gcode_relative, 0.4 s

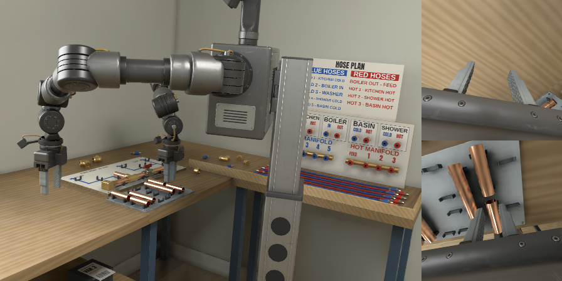R 323 -122 44, 0 0 -100, -34 -94 0, 26. L 580 278 92, 0 0 -100, 2 -100 0, 60. Base. Camera -145 1444 542, 20 -96 -20, -97 -21 7

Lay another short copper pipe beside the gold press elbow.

T1 G91 G1 X0.0 Y-0.3 Z-19.5 A-0.1 B0.1 C0.5 S26.1
